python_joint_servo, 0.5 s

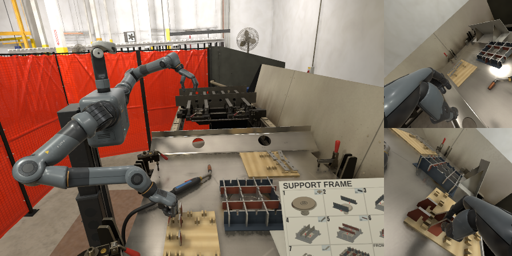R joints -55 44 10 138 22 -45 30, 309 -418 94, 1 -1 -100, 98 -18 1, 0, tips 24 44 120, 25 62 126, 6 44 74, -13 40 66. L joints 74 101 -44 126 103 -69 28, 515 240 485, 0 -1 -100, -92 39 0, 45, tips 17 -16 123, 26 -78 125, 6 -77 125, -15 -78 121. Torso joints 867. Base. Camera 315 -1128 714, 14 93 -34, 98 -17 -5
right.servo_j([-0.966, 0.760, 0.175, 2.412, 0.384, -0.783, 0.524])
right.gripper.move(0.000)
right.move_thumb(0.024, 0.044, 0.120)
right.move_index(0.025, 0.062, 0.126)
right.move_middle(0.006, 0.044, 0.074)
right.move_ring(-0.013, 0.040, 0.066)
left.servo_j([1.293, 1.755, -0.773, 2.192, 1.793, -1.203, 0.489])
left.gripper.move(0.045)
left.move_thumb(0.017, -0.016, 0.123)
left.move_index(0.026, -0.078, 0.125)
left.move_middle(0.006, -0.077, 0.125)
left.move_ring(-0.015, -0.078, 0.121)
torso.move(0.867)
base.move(0.000, 0.000, 0.000)

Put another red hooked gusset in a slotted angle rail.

right.servo_j([-1.145, 0.984, 0.353, 2.510, 0.454, -0.735, 0.737])
right.move_thumb(0.025, 0.051, 0.117)
right.move_index(0.024, 0.054, 0.124)
right.move_middle(0.006, 0.044, 0.075)
left.servo_j([1.293, 1.756, -0.772, 2.191, 1.794, -1.204, 0.488])
left.move_index(0.027, -0.078, 0.125)
left.move_ring(-0.015, -0.078, 0.120)
